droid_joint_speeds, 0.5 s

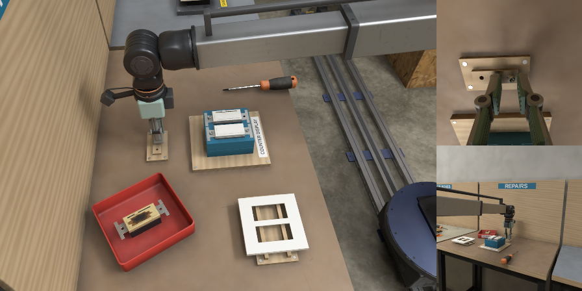R joints 2 86 259 259 0 -86 -1, 1025 -28 32, 0 0 -100, 0 -100 0, 20. Torso joints 701. Base. Camera 944 572 700, -7 -63 -77, -99 11 0

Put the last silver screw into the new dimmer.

[0.00, 0.00, 0.000, 0.000, 0.00, 0.00, 0.00, 1.00, 0.000, 0.000, 0.000, 0.000]
